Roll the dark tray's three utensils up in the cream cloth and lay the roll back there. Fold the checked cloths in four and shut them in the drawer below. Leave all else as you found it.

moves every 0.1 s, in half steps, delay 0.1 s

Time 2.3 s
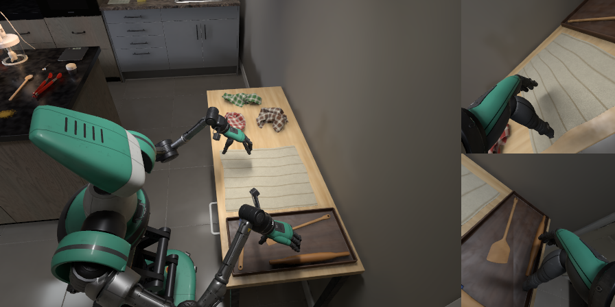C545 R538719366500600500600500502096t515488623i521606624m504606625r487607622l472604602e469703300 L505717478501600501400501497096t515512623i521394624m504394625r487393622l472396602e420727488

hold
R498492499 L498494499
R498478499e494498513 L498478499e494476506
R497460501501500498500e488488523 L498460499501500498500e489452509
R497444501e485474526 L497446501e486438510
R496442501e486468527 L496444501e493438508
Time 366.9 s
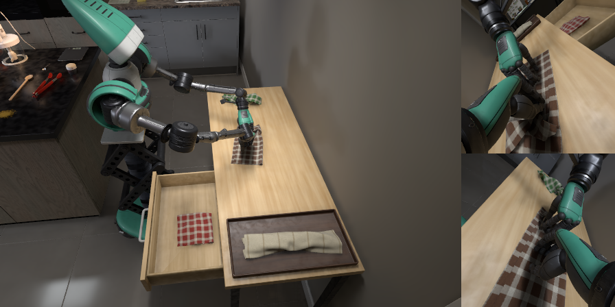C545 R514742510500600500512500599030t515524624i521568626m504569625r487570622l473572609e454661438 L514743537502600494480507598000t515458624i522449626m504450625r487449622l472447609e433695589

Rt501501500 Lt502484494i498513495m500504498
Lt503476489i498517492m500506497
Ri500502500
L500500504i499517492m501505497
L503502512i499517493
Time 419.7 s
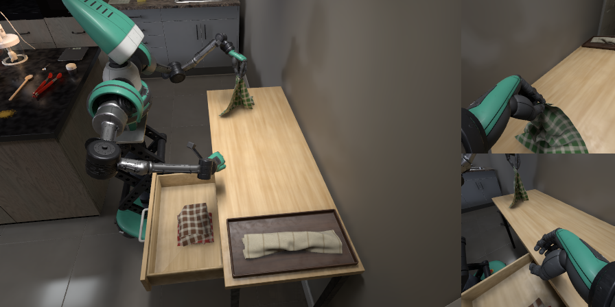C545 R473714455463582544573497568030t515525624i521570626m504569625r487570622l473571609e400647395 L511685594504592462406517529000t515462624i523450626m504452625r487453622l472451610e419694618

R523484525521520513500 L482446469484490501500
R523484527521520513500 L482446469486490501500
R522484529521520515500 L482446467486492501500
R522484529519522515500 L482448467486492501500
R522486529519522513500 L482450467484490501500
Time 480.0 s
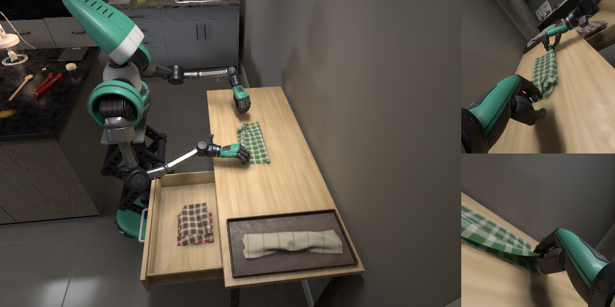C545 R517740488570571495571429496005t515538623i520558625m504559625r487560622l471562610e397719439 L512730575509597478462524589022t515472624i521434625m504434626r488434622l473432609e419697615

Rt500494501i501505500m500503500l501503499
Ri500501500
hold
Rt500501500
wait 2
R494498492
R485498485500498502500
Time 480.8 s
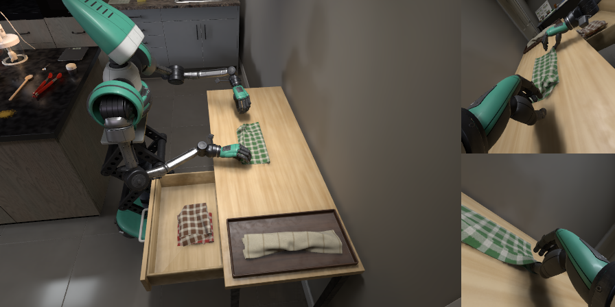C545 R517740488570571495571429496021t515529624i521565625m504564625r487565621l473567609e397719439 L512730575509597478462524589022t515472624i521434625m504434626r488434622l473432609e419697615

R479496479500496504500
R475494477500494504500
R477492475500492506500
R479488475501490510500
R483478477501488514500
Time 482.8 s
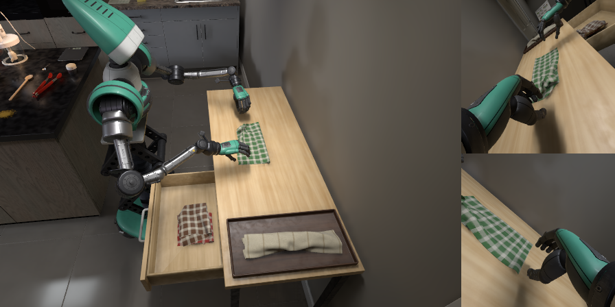C545 R509728481549586511583450524053t515513625i521581625m504582625r487581621l472584609e406692409 L512730575509597478462524589022t515472624i521434625m504434626r488434622l473432609e419697615

R513480521493468518500
R513482525495468518500
R513486527495468518500
R514490529493468518500
R514494533493468514500
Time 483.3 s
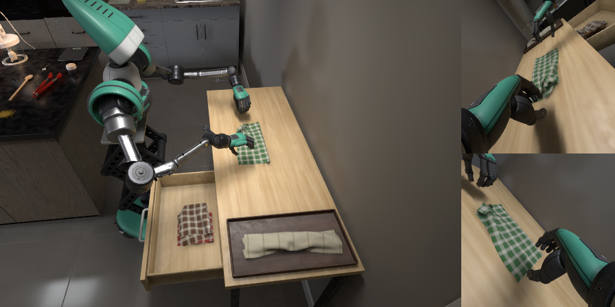C545 R511723488531594516579465550055t515512625i521581625m504582625r487582621l472584609e419681408 L512730575509597478462524589022t515472624i521434625m504434626r488434622l473432609e419697615

R514496537493466510500
R514500539490464509500
R516500541488464509500
R516500545488464507500
R518500547490466507500
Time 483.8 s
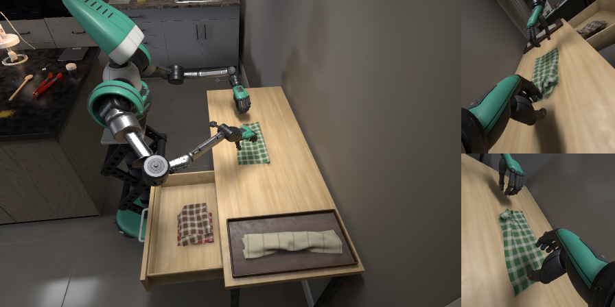C545 R515723498514598515561480577055t515512625i521581625m504582625r487582621l472584609e431681416 L512730575509597478462524589022t515472624i521434625m504434626r488434622l473432609e419697615

R518502547490466507500
R520502547490466507500
R521502549488466507500
R521506549488464507500
R519510549490464505500
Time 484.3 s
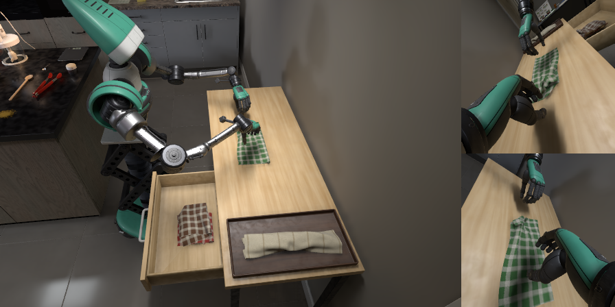C545 R519723509505599509538490592055t515512625i521581625m504582625r487582621l472584609e445682433 L512730575509597478462524589022t515472624i521434625m504434626r488434622l473432609e419697615

R518524547492464502500
R518538545492466500500
R514540537494472500500
R509530528496482498500
R505514514498490498500 L498498500
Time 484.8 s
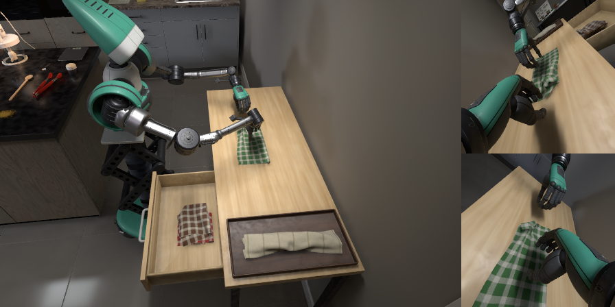C545 R523730522500600501505499600055t515512625i521581625m504582625r487582621l472584609e454681454 L512730575509597478462524589022t515472624i521434625m504434626r488434622l473432609e419697615

R502504504
hold
hold
R500504500500500500500
R502510500500498500500
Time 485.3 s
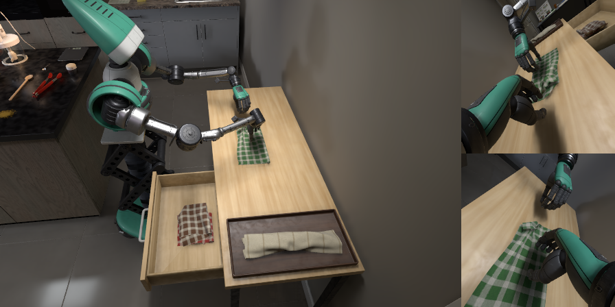C545 R524732523500600500501500600055t515512625i521581625m504582625r487582621l472584609e455680458 L511730575509597478462524589022t515472624i521434625m504434626r488434622l473432609e419697615

R502516500500496500500
R500520502500494500500
R500522502500494500500
R502522500500494500500
R502522500500494500500
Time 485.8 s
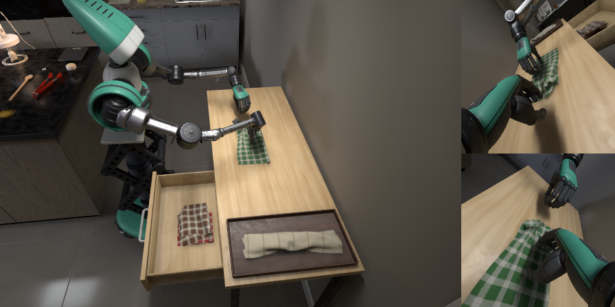C545 R524737524500600500497500600055t515512625i521581625m504582625r487582621l472584609e455681462 L511730575509597478462524589022t515472624i521434625m504434626r488434622l473432609e419697615

R502520500
R502516502500496500500
R502512500
R500504502500498500500
hold
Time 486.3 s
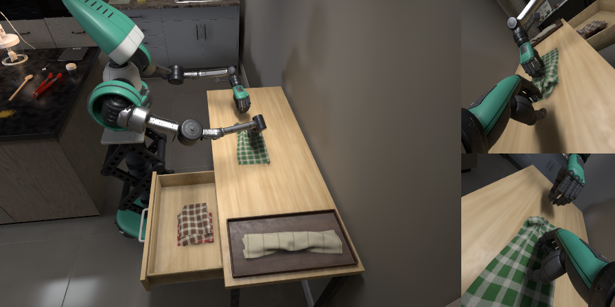C545 R525742524500600500493500600055t515512625i521581625m504582625r487582621l472584609e455680467 L512730575509597478462524589022t515472624i521434625m504434626r488434622l473432609e419697615

hold
R500500498
hold
R500502500
R500504500
R500506500
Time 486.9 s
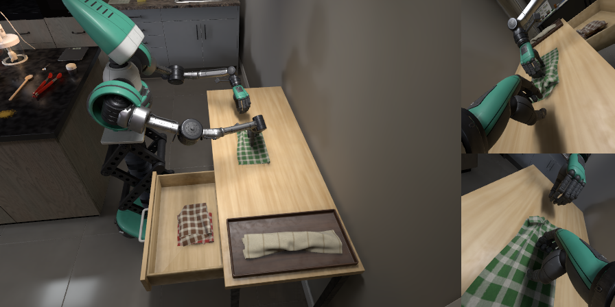C545 R525742524500600500493500600055t515512625i521581625m504582625r487582621l472584609e455680467 L512730575509597478462524589022t515472624i521434625m504434626r488434622l473432609e419697615

R500506500
R498506500
hold
hold
hold
hold
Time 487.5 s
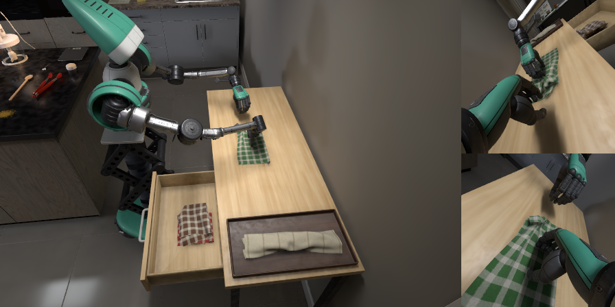C545 R525742524500600500493500600055t515511624i521581625m504582625r487582621l472584609e455681468 L511730575509597478462524589022t515472624i521434625m504434626r488434622l473432609e419697615

Rt500506500i500495501m500495501r500495500l500494500
Ri500495500
Ri500495500m500495500r500495500l500494500
R500508498t500505500i500494500m500495500r500495500l500494500
Rm500495500r500495500l500494500
Rt500504500i500495500m500495500l500494500
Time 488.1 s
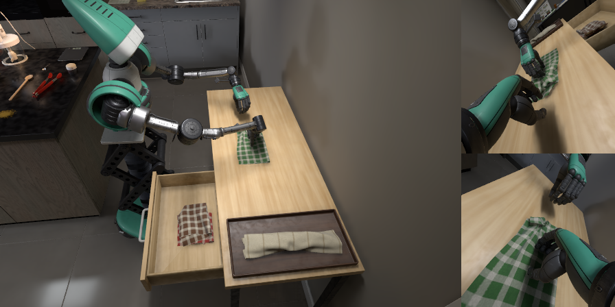C545 R525742524500600500493500600045t515515625i521575626m504576625r487575621l472576609e455681468 L511730575510597478462524589022t515472624i521434625m504434626r488434622l473432609e419697615

R498506498t500505500i500494500m500495500r500496500l500495500
Rt500505500i500494500m500495500r500496500l500495500
Rt500506500i500494500m500495500r500496500l500495500
Rt500506500i500493500m500495500r500496500l500495500
Rt500507500i500493500m500495500r500496500l500495500
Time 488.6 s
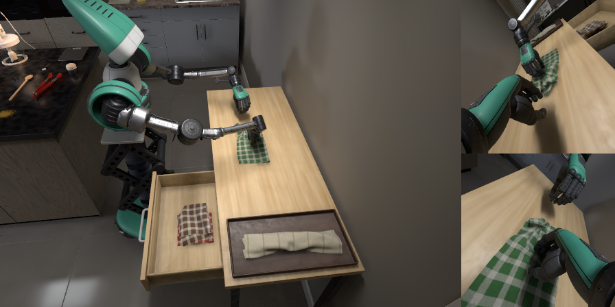C545 R525742524500600500493500600036t514518625i521569626m504569625r487569621l472567609e455681467 L511730575510597478462524589022t515472624i521434625m504434626r488434622l473432609e419697615

Rt501507500i500493500m500495500r500496500l500495500
Rt501508499i500492499m500495500r500496500l500495500
Rt501503499i500491499m500495500r500496500l500495500
R500506500i500492499m500495500r500496500l500495500
Rt500499500i500493500m500495500r500496500l500495500
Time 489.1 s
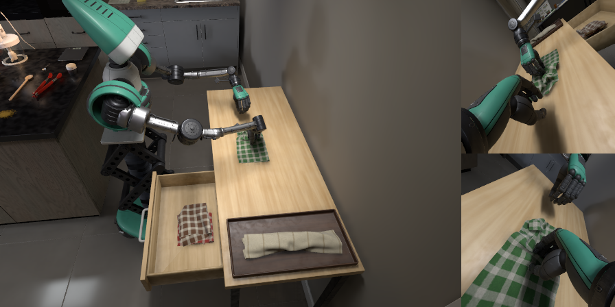C545 R525742524500600500493500600022t515524624i521560626m504561625r487563621l472560609e455681467 L511730575510597478462524589022t515472624i521434625m504434626r488434622l473432609e419697615

Ri500493500m500495500r500496500l500495500
Ri500493499m500495500r500496500l500495500
Ri500492498m500494500r500496500l501495500
R500508498i500493498m500494500r500496500l501495500
Rm500494500r500495500
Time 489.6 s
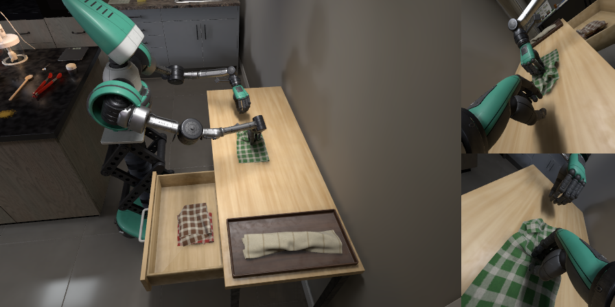C545 R525742524500600501493499600014t515523624i521550625m504553626r487557621l472552609e455680468 L511730575509597478462524589022t515472624i521434625m504434626r488434622l473432609e419697615

R498506498m500495500r500495500
Rt500509499i499499500m500499499r500492500l500499500
Rt501520496i499494498m501497498
Rt502529492i498488495m501495497
Rt502528491i498487494m501493497
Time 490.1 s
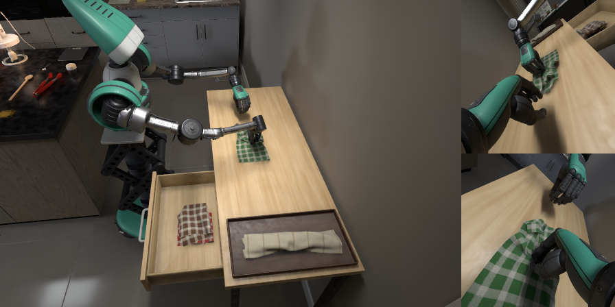C545 R525742524500600500493500600004t515529624i521548625m504549625r487548622l473549609e455681468 L511730575510597478462524589022t515472624i521434625m504434626r488434622l473432609e419697615

Ri498486494m500492497
Rt503525491
Rt502526490m500491496
hold
hold
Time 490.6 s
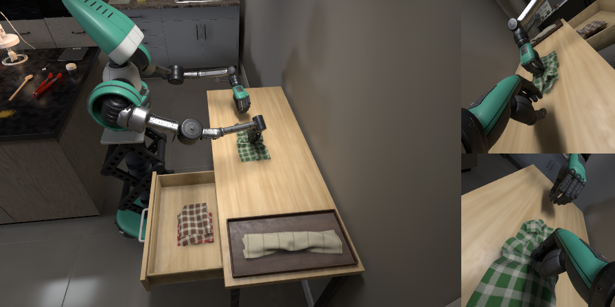C545 R525742524500600500493500600000t515532624i523547624m502547625r487547621l473549609e455680468 L511730575510597478462524589022t515472624i521434625m504434626r488434622l473432609e419697615

hold
R500506498
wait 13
R500496500
R500492498
R500484498
R498474498t503526490
R498468500
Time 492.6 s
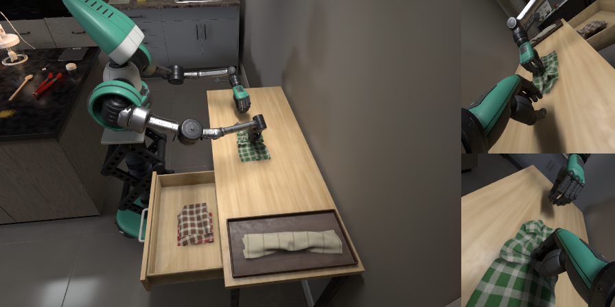C545 R525741524500600500493500600000t515532624i523547624m502547625r487547621l473549609e455680466 L512730575509597478462524589022t515472624i521434625m504434626r488434622l473432609e419697615

R498468500500498500500
R500468500
R500468500
R500468500
R498470500
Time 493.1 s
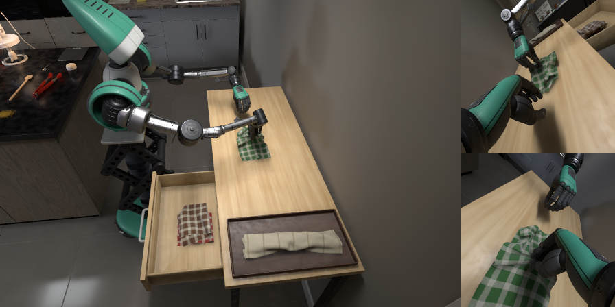C545 R525733524500600500492500600000t515532624i523547624m502547625r487547621l473549609e456678464 L512730575509597478462524589022t515472624i521434625m504434626r488434622l473432609e419697615

R498468500
R498468500
R498468500
R498470500
R498476500
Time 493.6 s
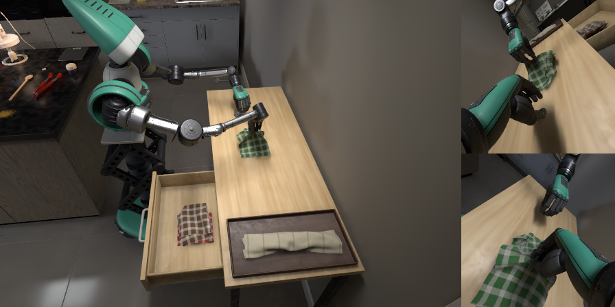C545 R525725524500600500492500600000t515532624i523547624m502547625r487547621l473549609e457676461 L511730575509597478462524589022t515472624i521434625m504434626r488434622l473432609e419697615

R498484500
R498492500
R500496500
hold
hold
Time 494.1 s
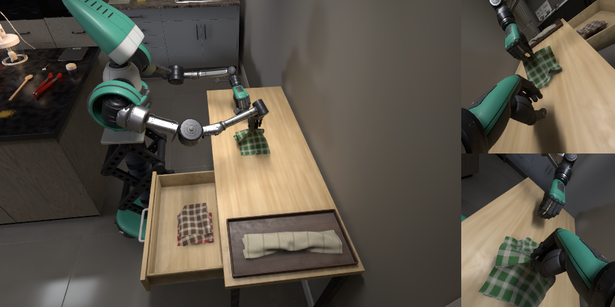C545 R524721524500600500492500600000t515532624i523547624m502547625r487547621l473549609e457675461 L511730575509597478462524589022t515472624i521434625m504434626r488434622l473432609e419697615

hold
hold
R498492500
R498482500
R500472500
R500468498
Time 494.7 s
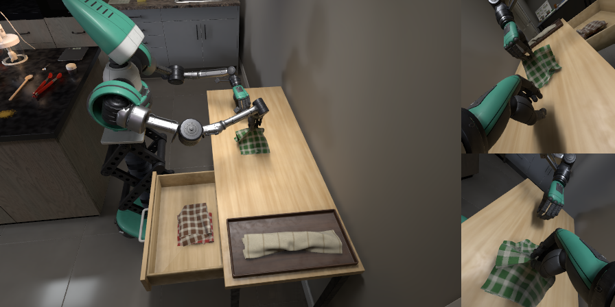C545 R524719524500600500492500600000t515532624i523547624m502547626r487547621l473549609e457675460 L512730575509597478462524589022t515472624i521434625m504434626r488434622l473432609e419697615

R498466498
R498466498
R498466500
R498466500e504482492
R496466498
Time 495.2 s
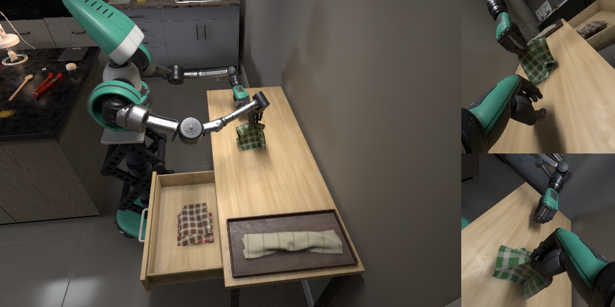C545 R524710523500600500492500600000t515532624i523547624m502547626r487547621l473549609e458672459 L512730575509597478462524589022t515472624i521434625m504434626r488434622l473432609e419697615

R496466496498502500500
R496464496
R494466496500500500500
R492468494
R492468492
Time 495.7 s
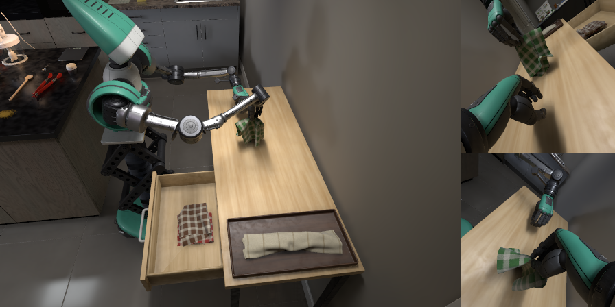C545 R523702523500600500493500600000t515532624i523547624m502547626r487547621l473549609e458669457 L512730575509597478462524589022t515472624i521434625m504434626r488434622l473432609e419697615

R490466493
R490468493
R492474492
R494482494
hold
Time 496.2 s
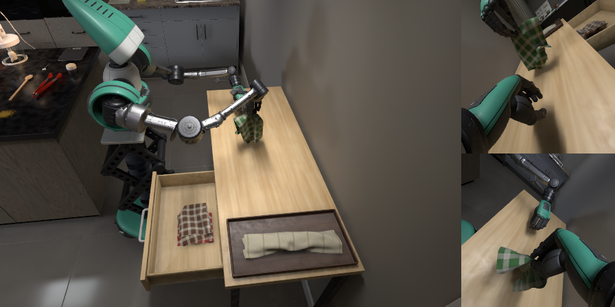C545 R521694521500600500493500600000t515532624i523547624m502547626r487547621l473549609e458667454 L511730575509597478462524589022t515472624i521434625m504434626r488434622l473432609e419697615

hold
hold
hold
hold
hold
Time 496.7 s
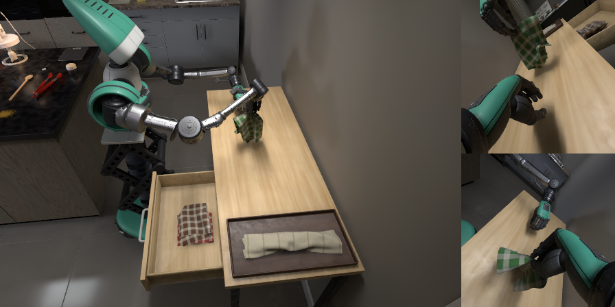C545 R520694520500600500493500600000t515532624i523547624m502547626r487547621l473549609e458666453 L512730575509597478462524589022t515472624i521434625m504434626r488434622l473432609e419697615

hold
hold
hold
hold
hold
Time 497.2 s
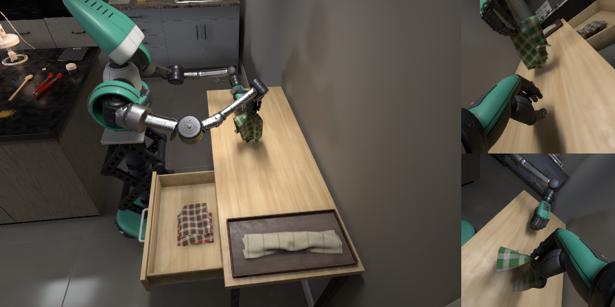C545 R520694520500600500493500600000t515532624i523547624m502547626r487547621l473549609e458666453 L512730575509597478462524589022t515472624i521434625m504434626r488434622l473432609e419697615

hold
hold
hold
hold
hold
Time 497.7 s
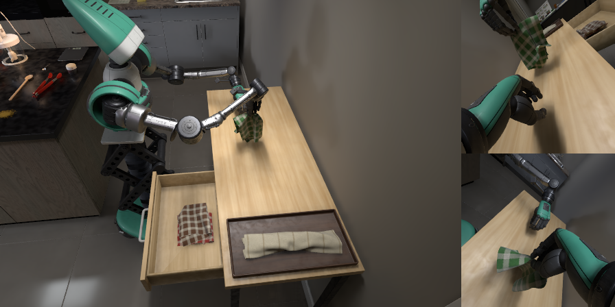C545 R520694520500600500493500600000t515532624i523547624m502547626r487547621l473549609e458666453 L512730575509597478462524589022t515472624i521434625m504434626r488434622l473432609e419697615

hold
hold
hold
hold
hold
hold
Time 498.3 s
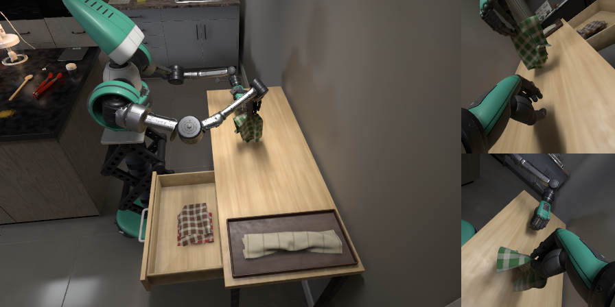C545 R520694520500600500493500600000t515532624i523547624m502547626r487547621l473549609e458666453 L512730575509597478462524589022t515472624i521434625m504434626r488434622l473432609e419697615

hold
R498496500500506500500
R498494502500512500500
R500492502500520500500
R500490504500526500500
R498490506500528500500
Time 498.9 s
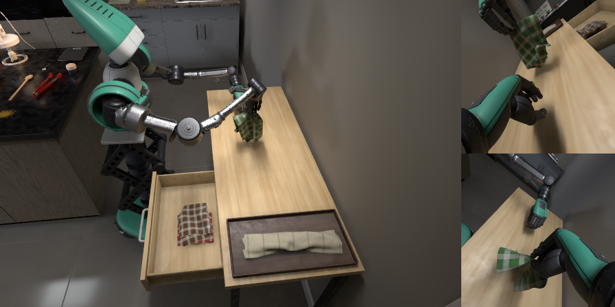C545 R521693521500600500503500600000t515532624i523547624m502547626r487547621l473549609e458667452 L512730575509597478462524589022t515472624i521434625m504434626r488434622l473432609e419697615

R498490506500528500500
R498490504500526500500
R500488504500528500500
R500488504500528500500e495494482
R500488506500528498500e495492484
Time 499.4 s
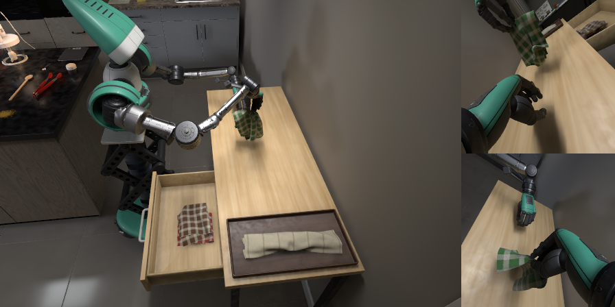C545 R520690522500600500528501596000t515532624i523547624m502547626r487547621l473549609e456668447 L512730575509597478462524589022t515472624i521434625m504434626r488434622l473432609e419697615

R500488504500526498500
R498490504500526500500
R498492504500528500500
R500490504500528500500
R500488504500528500500
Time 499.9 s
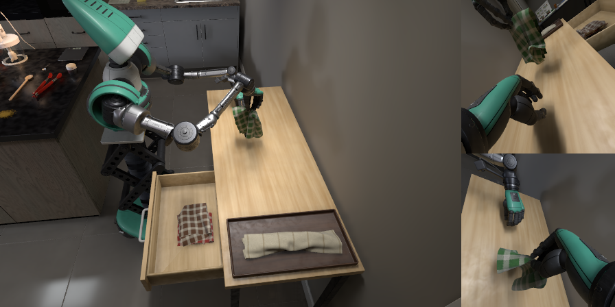C545 R520688523500600500548500588000t515532624i523547624m502547626r487547621l473549609e456666444 L511730575509597478462524589022t515472624i521434625m504434626r488434622l473432609e419697615

R500488506500528500500
R500490506500528500500
R498490506500526500500
R498490504500526500500
R500490504500526498500
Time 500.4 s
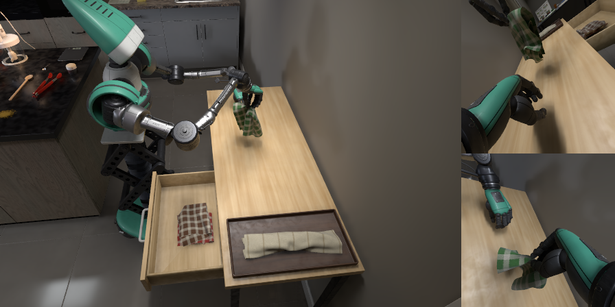C545 R520685525500600500570500571000t515532624i523547624m502547626r487547621l473549609e456665444 L512730575509597478462524589022t515472624i521434625m504434626r488434622l473432609e419697615

R500490504500522498500
R500492502500516500500
hold
R500500500
hold
